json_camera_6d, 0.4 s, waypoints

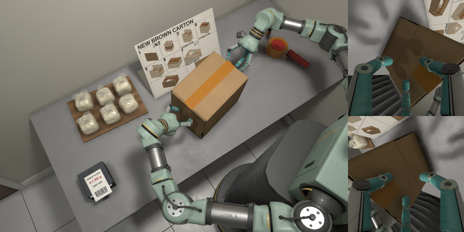R 283 -237 1283, -48 75 45, 88 44 18, 67, tips 0 -41 147, 36 21 147, -36 21 147. L 27 13 1174, 48 -18 86, -38 -92 3, 66, tips 0 41 146, 35 -20 147, -35 -21 146. Base. Camera 1252, 0 -40 -92
{"right": {"position": [0.283, -0.237, 1.283], "rotation": [0.063, -0.484, 0.873, 0.877, 0.445, 0.183], "gripper": 0.067, "thumb": [0.000, -0.041, 0.147], "index": [0.036, 0.021, 0.147], "middle": [-0.036, 0.021, 0.147]}, "left": {"position": [0.027, 0.013, 1.174], "rotation": [-0.788, 0.342, 0.512, -0.384, -0.923, 0.025], "gripper": 0.066, "thumb": [0.000, 0.041, 0.146], "index": [0.035, -0.020, 0.147], "middle": [-0.035, -0.021, 0.146]}, "base": [0.000, 0.000, 0.000]}

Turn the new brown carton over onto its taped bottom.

{"right": {"position": [0.269, -0.221, 1.283], "rotation": [0.056, -0.478, 0.876, 0.873, 0.450, 0.190], "gripper": 0.067, "thumb": [0.000, -0.041, 0.147], "index": [0.036, 0.021, 0.147], "middle": [-0.036, 0.021, 0.147]}, "left": {"position": [0.042, 0.001, 1.186], "rotation": [-0.784, 0.337, 0.521, -0.386, -0.922, 0.017], "gripper": 0.066, "thumb": [0.000, 0.041, 0.146], "index": [0.035, -0.021, 0.147], "middle": [-0.035, -0.020, 0.146]}, "base": [0.000, 0.000, 0.000]}
